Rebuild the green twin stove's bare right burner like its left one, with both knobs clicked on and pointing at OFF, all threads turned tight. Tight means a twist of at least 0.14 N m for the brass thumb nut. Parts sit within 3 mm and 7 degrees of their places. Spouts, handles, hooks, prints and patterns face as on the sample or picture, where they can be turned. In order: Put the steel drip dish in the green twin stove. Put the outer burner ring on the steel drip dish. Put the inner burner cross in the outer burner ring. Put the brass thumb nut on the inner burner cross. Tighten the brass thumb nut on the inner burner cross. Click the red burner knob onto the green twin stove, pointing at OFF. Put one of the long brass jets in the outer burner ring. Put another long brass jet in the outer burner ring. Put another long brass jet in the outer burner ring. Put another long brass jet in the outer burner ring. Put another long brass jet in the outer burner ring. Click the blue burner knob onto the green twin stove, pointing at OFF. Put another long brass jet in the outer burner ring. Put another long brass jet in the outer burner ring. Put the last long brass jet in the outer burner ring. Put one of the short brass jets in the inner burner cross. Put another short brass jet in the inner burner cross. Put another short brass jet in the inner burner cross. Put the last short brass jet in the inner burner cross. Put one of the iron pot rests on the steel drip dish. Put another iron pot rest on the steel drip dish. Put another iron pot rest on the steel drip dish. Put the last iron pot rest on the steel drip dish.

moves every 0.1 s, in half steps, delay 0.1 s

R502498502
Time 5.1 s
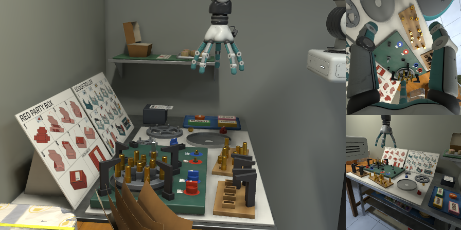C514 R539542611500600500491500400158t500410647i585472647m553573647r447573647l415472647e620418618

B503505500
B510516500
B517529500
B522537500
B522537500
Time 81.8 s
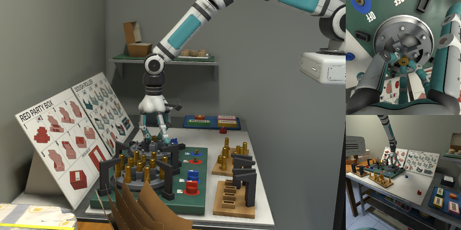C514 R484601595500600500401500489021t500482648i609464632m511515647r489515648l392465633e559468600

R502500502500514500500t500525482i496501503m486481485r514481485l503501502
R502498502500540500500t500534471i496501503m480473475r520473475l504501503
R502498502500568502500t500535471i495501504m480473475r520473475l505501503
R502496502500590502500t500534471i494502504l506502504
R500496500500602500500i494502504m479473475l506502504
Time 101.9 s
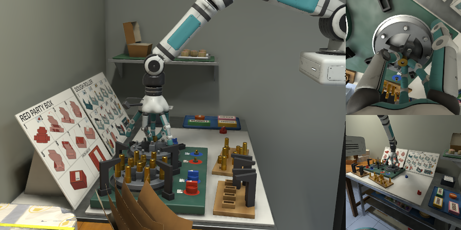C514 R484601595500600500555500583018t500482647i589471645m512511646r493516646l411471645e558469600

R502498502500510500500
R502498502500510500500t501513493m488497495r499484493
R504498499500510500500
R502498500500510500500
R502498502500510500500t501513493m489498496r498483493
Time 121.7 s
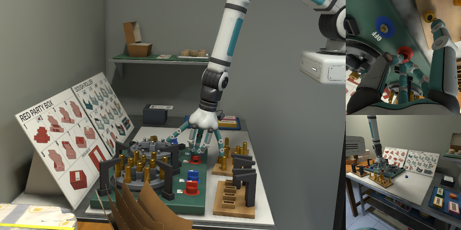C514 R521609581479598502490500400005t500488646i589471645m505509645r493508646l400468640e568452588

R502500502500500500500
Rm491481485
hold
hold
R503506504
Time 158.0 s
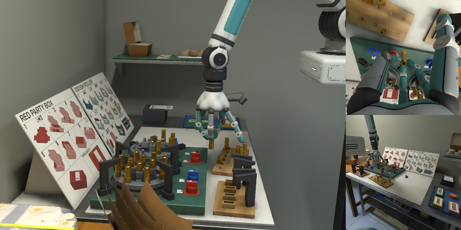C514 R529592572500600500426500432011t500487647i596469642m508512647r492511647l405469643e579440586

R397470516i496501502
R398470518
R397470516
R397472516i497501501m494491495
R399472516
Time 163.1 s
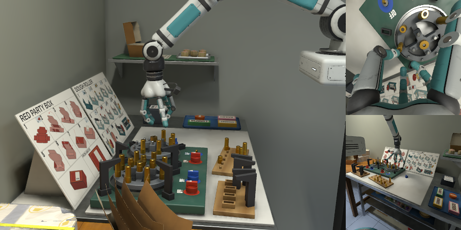C514 R488590612509600504401508512038t500473647i613463629m516522646r484522647l387463629e561462606

R533500590510566496500
R532500588512564498500
R534500588514564498500
R534502588514566498500
R532508584514562498500
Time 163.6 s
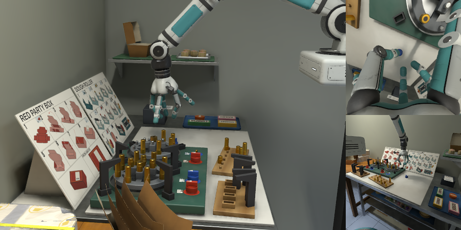C514 R496591636514599507426506567038t500473647i613463629m516522646r484522647l387463629e563461617

R527524571512552498500
R521542553510538498500
R513558530506522499500
R504564514502510502500
R502566502
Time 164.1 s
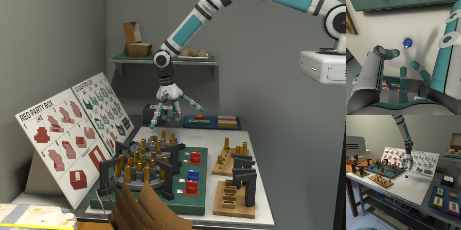C514 R502601650519598509456500590038t500473647i613463629m516522646r484522647l387463629e562468626

R502560500
R502544500
R502526500
R502514500
R502508500
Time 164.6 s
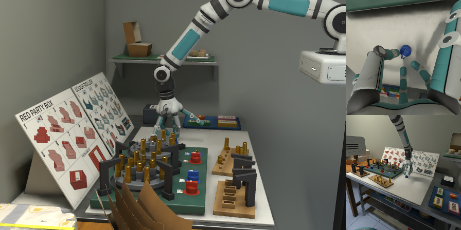C514 R502614650519598509456500590038t500473647i613463629m516522646r484522647l387463629e558478627

hold
R502500502
hold
hold
R502498500
hold
hold
R502498498
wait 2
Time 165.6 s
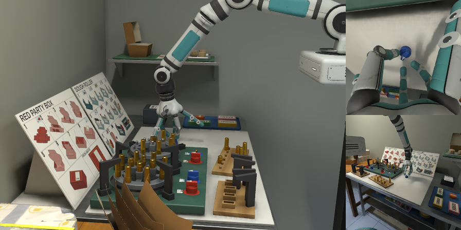C514 R502615650518598509456500590038t500473647i613463629m516522646r484522647l387463629e558479627

hold
R500502502500508500500
R500508502500514500500
R502516502500512500500
R502518502500506500500t500503500m499499500r501498500
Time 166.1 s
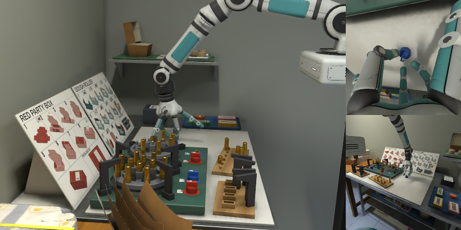C514 R502616650519598508462500592038t500473647i613463629m516522646r484522647l387463629e558480627

R502516502t500506500m497496500r503496500
R502508502500502500500r503496500
R500502502t500506500m497496500r503495500
Rt500506500m497496500r504495500
R502498500t500506500m497496500r504495500
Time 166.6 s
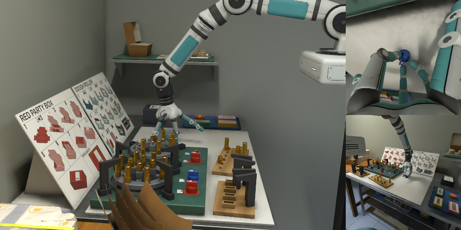C514 R501619651520598507464500593027t500480647i613463629m513518647r487518647l387463629e557483627

Rt500506499m497496500r504495499
Rt500506499m497496500r504495499
Rt500506500m497496500r504495500
Rt500504498m497496498r502497498
Rt500514491i497501502m492489492r507490492l504502504
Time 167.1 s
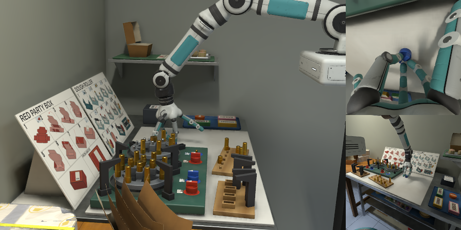C514 R501619650519598508464500593015t500486648i613463629m510515648r491513648l387463629e557483627

Rt500523483i494502505m488482486r511483486l506502505
Rt500525482i494502505m487479484r512482486l506502505
Rt500521484i494502505m490484488l506502505
Ri494502505l506502505
R502494500i494502505r510483488l506502505
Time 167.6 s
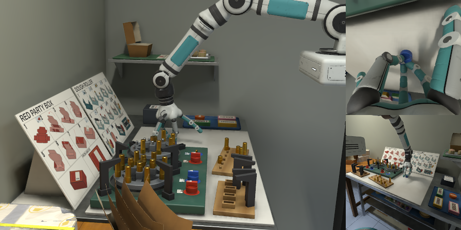C514 R502619650520598507464500593007t500490644i606466635m507511644r494510645l394466635e557483627

R502474500i494502504l506502504
R502448502i494502504l506502504
R502418502i494502504l507502504
R502400500500498500500i494502504r509483487l507502504
R505394491498486500500
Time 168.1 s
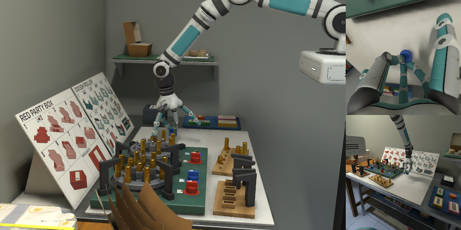C514 R502606651519598508464500593007t500490644i597468641m507511644r494510645l403469641e559475627

R511408480494470501500t500520485l505502503
R515446469490452504500
R518482461488440504500
R521502456488434504500
R522506458491434506500
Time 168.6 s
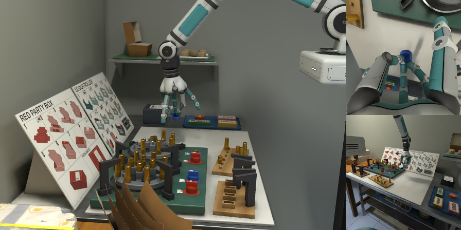C514 R504591643513599507431504572007t500490644i593469644m506511644r494510645l409471645e566457623

R522506458491434506500
R522506458493434505500m490484488r508482488
R520506458493432505500
R522508458495432507500
R522506458495432507500
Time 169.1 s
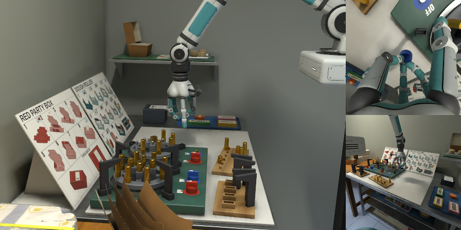C514 R509594631504600506402503517007t500490645i593470644m506511644r493510645l410471645e569451618

R522506458497432507500
R520506458499434506500
R522506458501434508500
R522506458501432508500
R522506458501432508500
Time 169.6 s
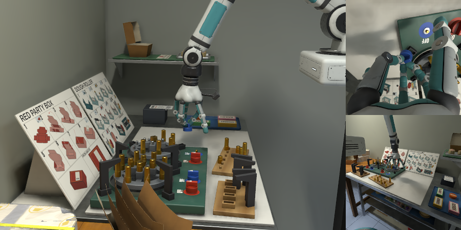C514 R514596620494600505410497456007t500490645i593470644m506511644r493510645l410471645e571447612

R522506458503432508500
R522506458505434507500
R522506458507434507500
R520506458508434509500
R520506460508436509500
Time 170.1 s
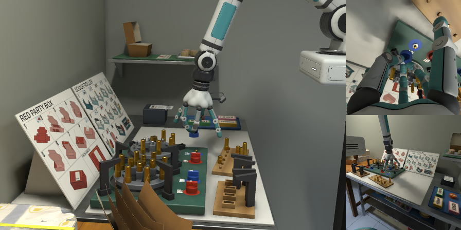C514 R519598608485599503453496412007t500490645i593470644m506511644r493510645l410471645e573444606

R519508465509440507500
R514520475507460505500
R508532489503480504500r507482488
R506530497
R502518502
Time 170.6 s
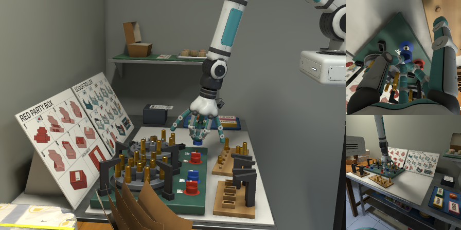C514 R522603601479598502490499400007t500490645i593470644m506511644r493509645l410471645e571446602

R502512502
R502508502
R502504502
hold
hold
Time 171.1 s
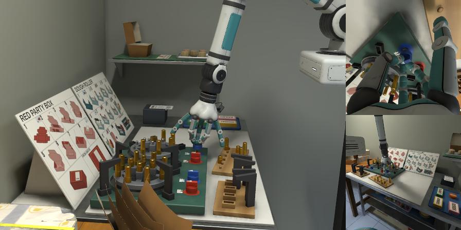C514 R522606601479598501490499401006t500490645i593470644m506511644r493509645l410471645e569449602

hold
hold
hold
R503500504
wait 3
R502500502502496500500
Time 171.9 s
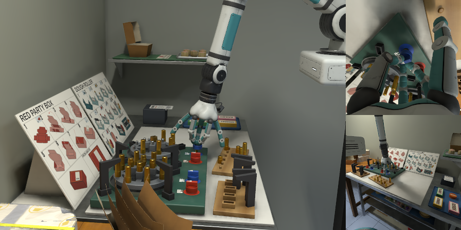C514 R522606601479598501490499401006t500490645i593470644m506511644r493509645l410471645e569449602

R500504502502492500500
R499508504502488502500
R499510504t499521485m492483488
R500510502500496500500
R502510502
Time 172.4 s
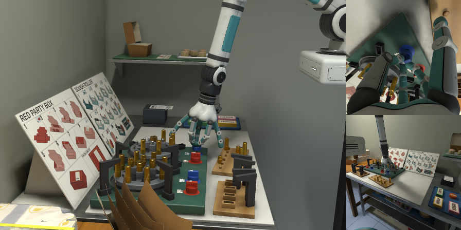C514 R521608602479598501496501400006t500490645i593470644m506511644r493509645l410471645e568450602

R504510501
hold
R502500502
Rt499521485r507482488
Rt499521485
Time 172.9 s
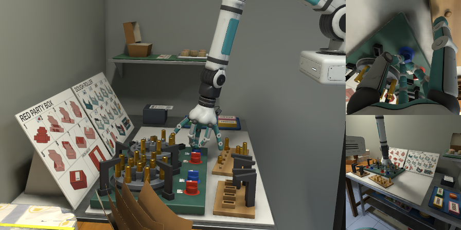C514 R521610602480598501497500400006t500490645i593470644m506511644r493509645l410471645e567452602

Rt499521485m493483488
R502504502t499521485
R502510502t499521485
R502514502t499521485
R502518502t498521486
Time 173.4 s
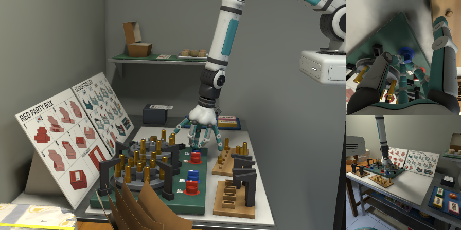C514 R521611602480598501497500400006t500490645i593470644m506510644r492509645l410471645e566453602

R502522502t500521484m491485488r512484487
R504524501
R502524502
R502524502
R504522501
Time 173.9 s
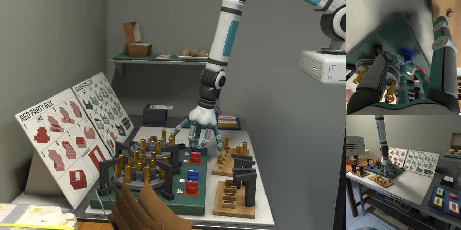C514 R521611602479598501497501400006t500491643i593470644m505511643r493509644l410471645e566454602

R504514501
R504506501
R505500503
R505496503
R504492501
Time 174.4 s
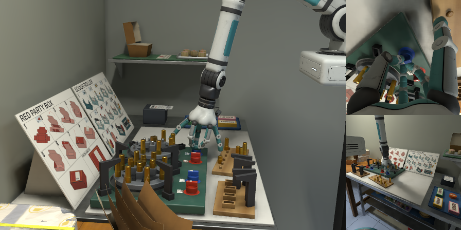C514 R521611602479598501497501400006t500490644i593470644m505511643r493510644l410471645e566453602

R504490501
hold
hold
R504494501t500518487m492486490r510486489
R505496503t500508495m496494496r504494496
Rt500499500m500501500r499500500
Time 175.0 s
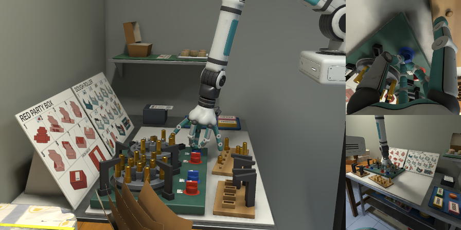C514 R521611602480598501497501400007t500490644i593470644m506511644r493510645l410471645e567453602

hold
Rt500499500m500500499r500500499
Rm500500499r500500499
Rm500499499
hold
Rm500498499r501498499
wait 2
R502498502r501498499
hold
Rm500498499
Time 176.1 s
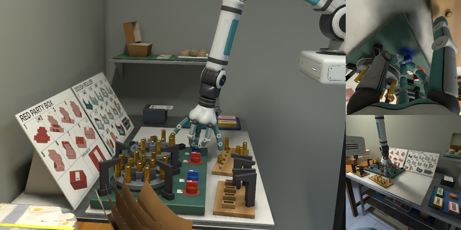C514 R521610602479598501497501400012t500488645i593470644m507514644r492512645l410471645e567452602

Rr501497499
Rm500497499
R504488501
R504478501
R505474503t500500499
R505476503t500498500i504499498m500499500r500501500l496499498
R509476509t500494501i510497493m503504502r497505501l488496492
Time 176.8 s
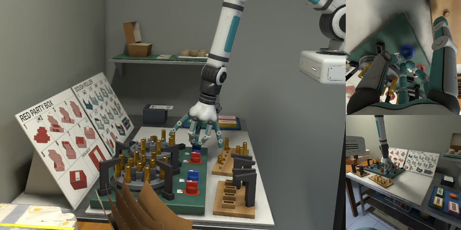C514 R522607602479598502497501400009t500488644i593470644m507511643r492510644l410471645e569449602

R528474522499500492500t500494502i510497493r497506502l484495489
R544472535498500490500t500495502i509497494m503504503r497505502l485495489
R558476547496502486500t500497501i511497492l490496492
R573488561495502485500i509497492m502501501l494498495
R582496570497502484500l496498497
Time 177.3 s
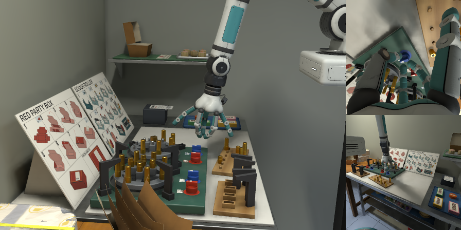C514 R530601608484599502496501400021t500481646i606465635m511516646r489515646l393465633e574443607

R584500572499502484500i504499496r499501500l497499498
R577504565499502484500i504499496m500501500l498499498
R565510554500502486500i504499496l499500499
R544516535
R519520517499500496500
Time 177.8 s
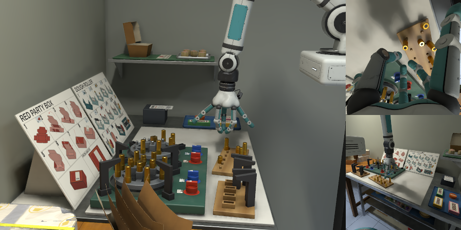C514 R550602625498600500494500400023t500481646i609465633m511516647r488516646l388463630e577441619

R505518505
R502514500
R502508500
R502502500
hold
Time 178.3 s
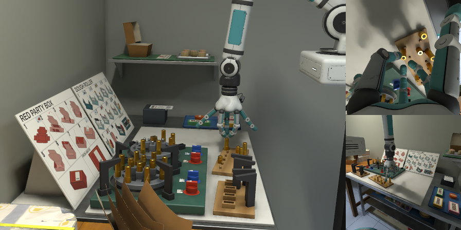C514 R553606627500600500494500400024t500481646i609465633m511516647r488516646l388463629e575444622

hold
R500510500
R500520500
R502522500
R502518500t500501500m499498500r501499500
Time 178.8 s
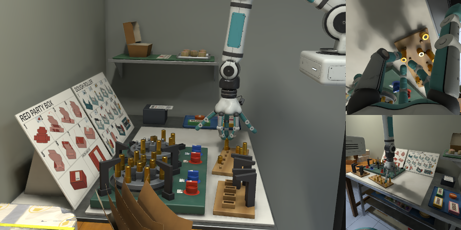C514 R552609627500600500494500400024t500481646i609465633m511516647r488516646l388463629e573446622

R500512500t500504500m497496500r503496500
R500506500
R502502502t500504500m497496500r503496500
Rt500504500m497495500r503496500
Rt500504500m498497500r503496500
